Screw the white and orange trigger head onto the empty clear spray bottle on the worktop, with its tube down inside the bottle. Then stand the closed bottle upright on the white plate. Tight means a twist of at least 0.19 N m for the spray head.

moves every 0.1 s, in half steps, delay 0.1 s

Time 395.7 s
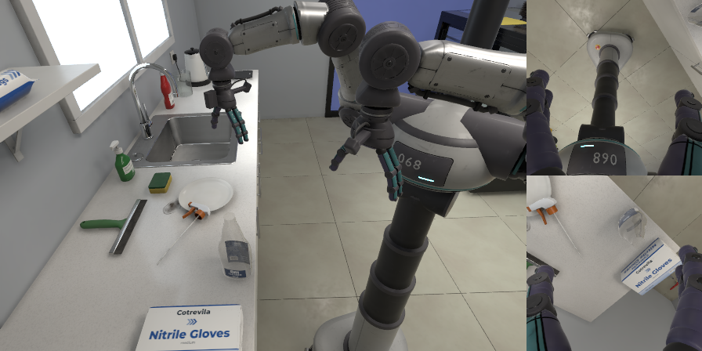C536 R477576395500600500572500430083t500450596i508549597m492549597e533527400 L534567338500600500428500570083t500550596i508451597m492451597e587539329

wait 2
L495498495497494505500
L484498488493486514500
L474496480487478522500
L464492474484470531500
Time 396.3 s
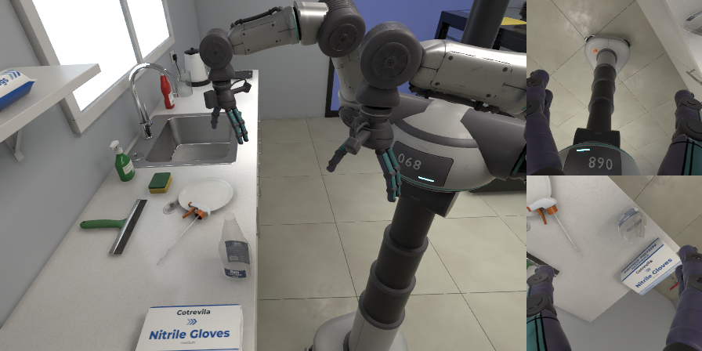C536 R477576395500600500572500430083t500450596i508549597m492549597e532527400 L532567336495600498425498566083t500550596i508451597m492451597e587539329

L456484466482462542500
L447474458483460552500
L442464454482460563500
L440448454484462573500
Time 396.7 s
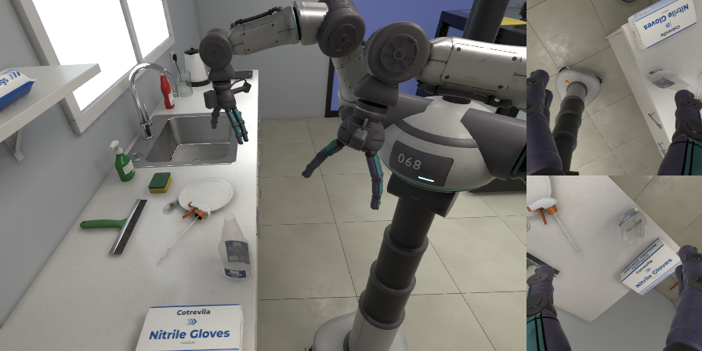C536 R477576395500600500572500430083t500450596i508549597m492549597e532527400 L521562328464591479413476544083t500550596i508451597m492451597e590536329

L441432458488468580500
L444418468492478585500
L449408481497492588500
L460402498500508585500
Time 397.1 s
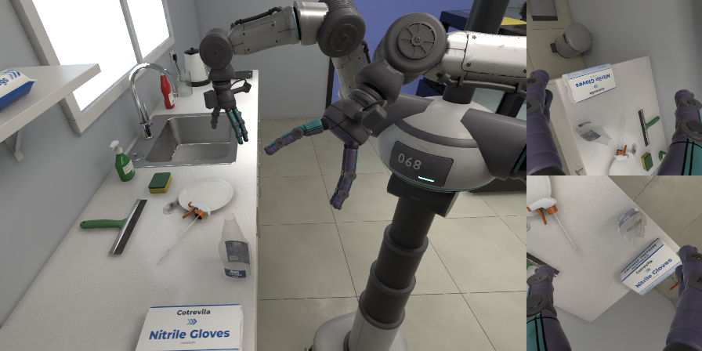C536 R477576395500600500572500430083t500450596i508549597m492549597e532527400 L509549320430561463429437530083t500550596i508451597m492451597e593533329

L473400516502522578500
L488404524498538569500e529488494
L506412523486548556500e535488493
L525430516473550536500e538492486
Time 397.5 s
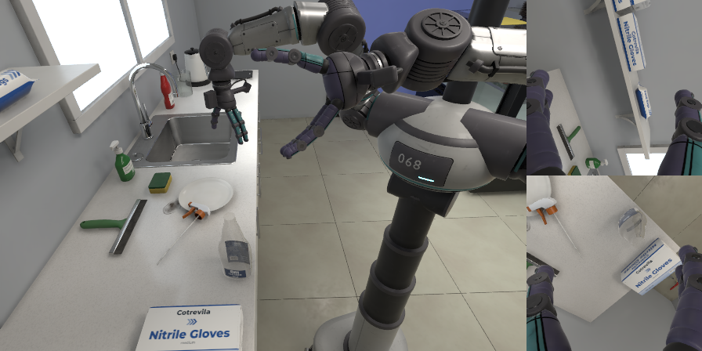C536 R477576395500600500572500430083t500450596i508549597m492549597e532527400 L502528322404512476479409536083t500550596i508451597m492451597e598531328

L536456509462548519500e537496482
L542486503457544503500e537498482
L547516498459540486500e535502482
L551538488462534473500e533502485
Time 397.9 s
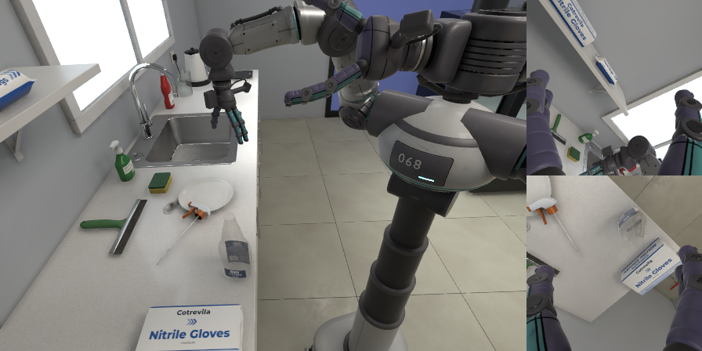C536 R477576395500600500572500430083t500450596i508549597m492549597e532527400 L509518325401494510511420559083t500550596i508451597m492451597e606529325

L553554480465524464500e531502485
L554562471468516459500e530502488
L556566462473510455500e526502489
L557562458477504454500e523504492
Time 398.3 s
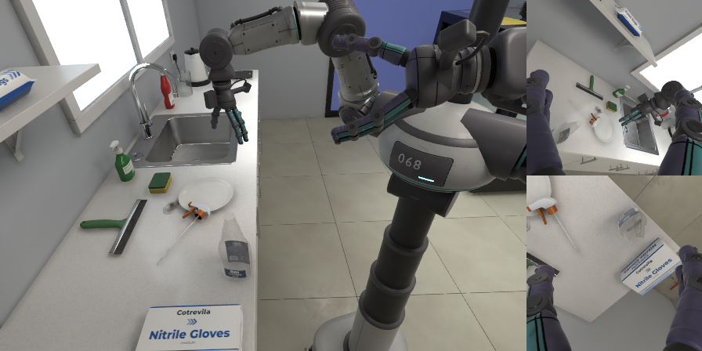C536 R477576395500600500572500430083t500450596i508549597m492549597e532527400 L522530320408527527504437577083t500550596i508451597m492451597e615530321

L553554459483500459500e519504493
L547546460486496464500e515502494
L539536469490496472500e512500497
L529526478492496479500e508502498
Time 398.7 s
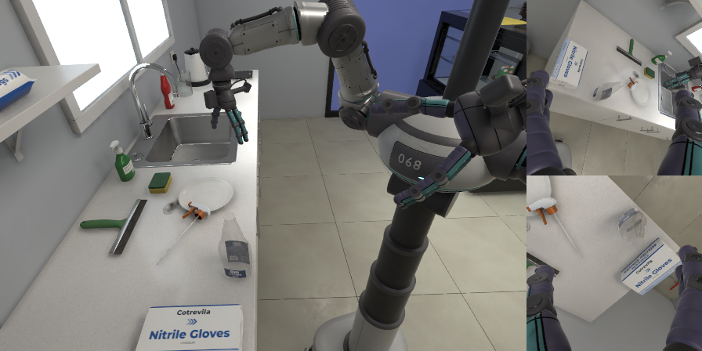C536 R477576395500600500572500430083t500450596i508549597m492549597e532527400 L531541312418553523489447584083t500550596i508451597m492451597e618531320

L517514487494498487500e504502499
L507504494
hold
hold
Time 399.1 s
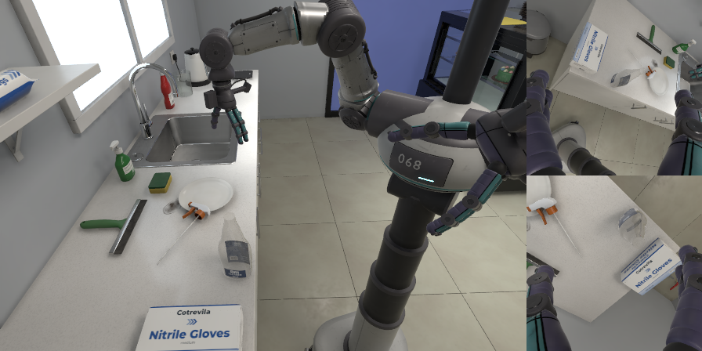C536 R477576395500600500572500430083t500450596i508549597m492549597e532527400 L536545308424562519482452586083t500550596i508451597m492451597e619531320

R494504508500522500500t500501500i500499500m500499500 Lt500499500i500501500m500501500
R486508516500548500500t500505500i500495500m500495500 Lt500495500i500505500m500505500
R478512525500568500500t500508500i500492500m500492500 Lt500492500i500508500m500508500
R475514530500580500500t500510500i500490500m500490500 Lt500490500i500510500m500510500
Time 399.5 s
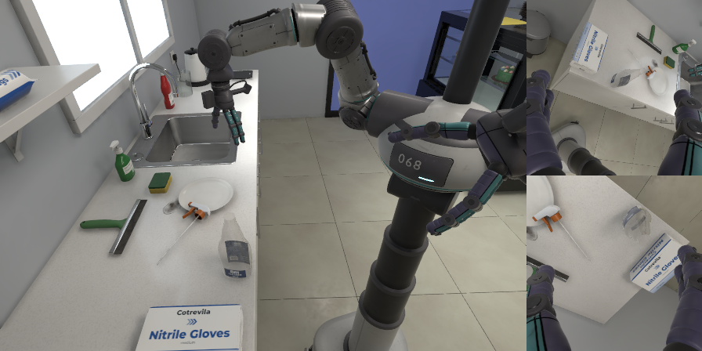C536 R475577398500600500554500416081t500453596i508546597m492546597e530529399 L536545308424562519482452586082t500547596i508454597m492454597e619531320

R473516530500586500500t500510500i500490500m500490500e474520488 Lt500489500i500511500m500511500
R473518530500586500500t500509500i500489500m500489500e472524489 Lt500491500i500511500m500511500
R473516530500586500500t500507500i500489500m500489500e471524493 Lt500493500i500511500m500511500
R473516530500586500500t500506500i500489500m500489500e470524498 Lt500495500i500511500m500511500
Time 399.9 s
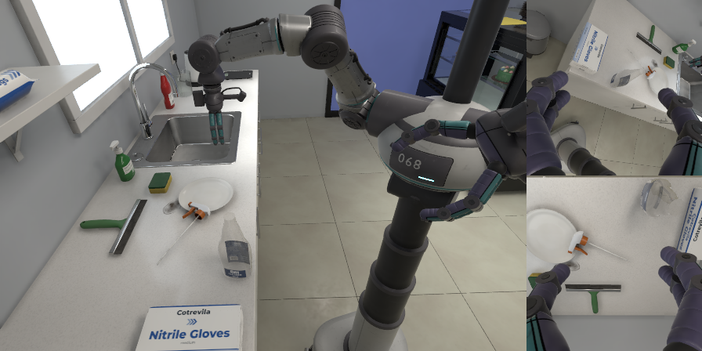C536 R470580403500600500502500400060t500463596i508535597m492535597e525532398 L536545308424562519482452586060t500536596i508465597m492465597e619531320

R473516530500586500500t500505500i500489500m500489500e469524500 Lt500495500i500504500m500504500
R473516530501588502500t500506500i500496500m500496500e469526502 Lt500494500i500505500m500505500
R473516530501588502500t500507500i500495500m500495500e470526504 Li500501500m500501500
R473516530499586502500t500508500e471526506 Lt500494500i500509499m500509499
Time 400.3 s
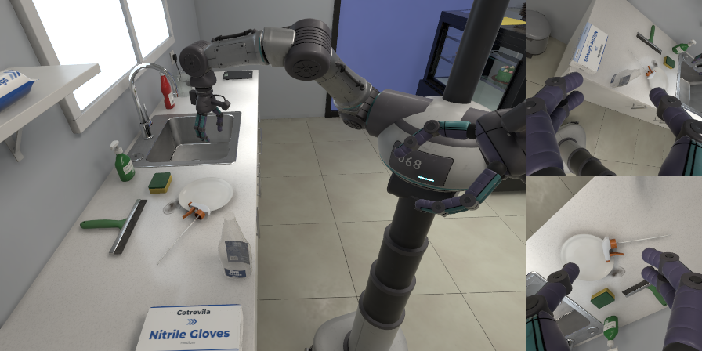C536 R464584410500600500442500419042t500470597i508524597m492524597e519537398 L536545308424562519482452586046t500530596i508473597m492473597e619531320

R473518530500586506500t500500499i500496499m500496499e475524507 Lt500503500i500501500m500501500
R473518530500586508500t500514496i500486496m500486496e479524506 Lt500500499
R475516530499586511500t500503500i500499500m500499500e480524503 Lt500499499i500499500m500499500
R475516530497586511500t500509498i500495499m500495499 Li500499500m500499500
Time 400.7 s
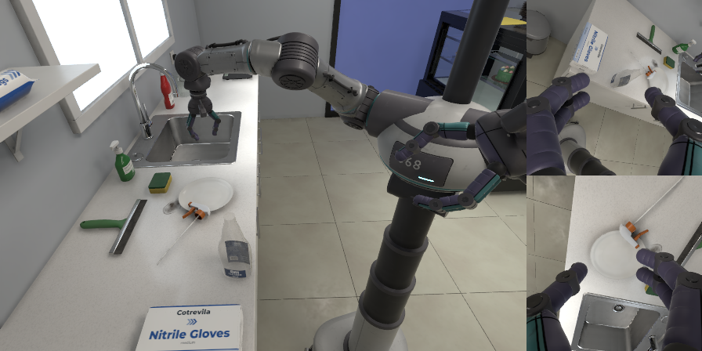C536 R458588416497600501405497470031t500476596i508519596m492519596e513543399 L536545308424562519482452586040t500529596i508477597m492477597e619531320

R473516530495586512500t500497501i500506501m500506501 Lt500497500
R473516530495586512500
R475516530493586512500i500504501m500504501
R474516528491586513500
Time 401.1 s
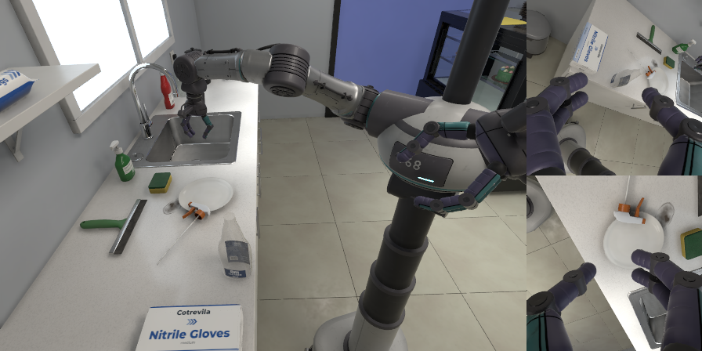C536 R453591423489599503406489532026t500481595i508518596m492518596e509547401 L536545308424562519482452586038t500525596i508476597m492476597e619531320

R472516528489586513500e480526510
R473516530487586514500e480528512
R473518530487584514500
R475518530485584514500
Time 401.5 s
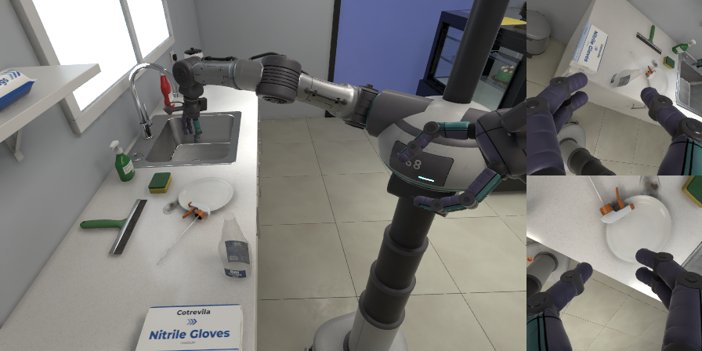C536 R446596430481598504452487587030t500479596i508520597m492520597e504554405 L536545308424562519482452586037t500525596i508476597m492476597e619531320

R475516530483584515500
R475514530483582515500
R476514527483574513500
R479514522483566513500
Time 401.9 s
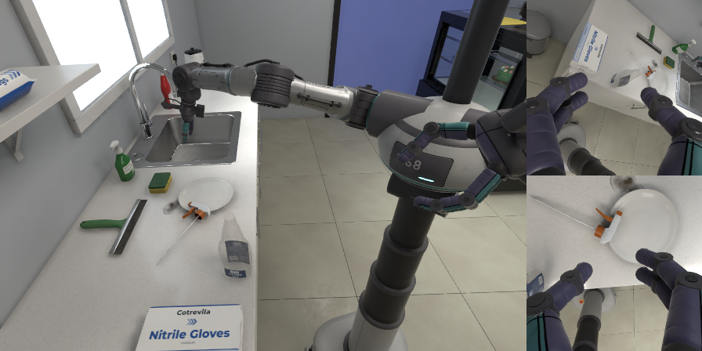C536 R441599435475597506504494600030t500479596i508520597m492520597e502557408 L536545308424562519482452586037t500525596i508476597m492476597e619531320

R484512519486554510500
R489506513489538507500
R494502508495520505500
R499502502499508502500
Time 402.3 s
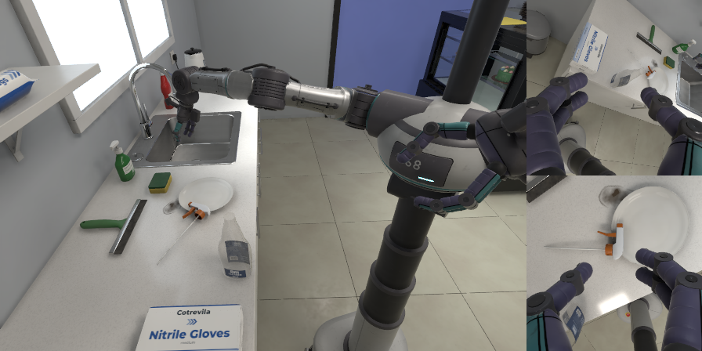C536 R437601439470595508543506590030t500479596i508520597m492520597e500560412 L536545308424562519482452586037t500525596i508476597m492476597e619531320

R500500500
hold
hold
Re499508496
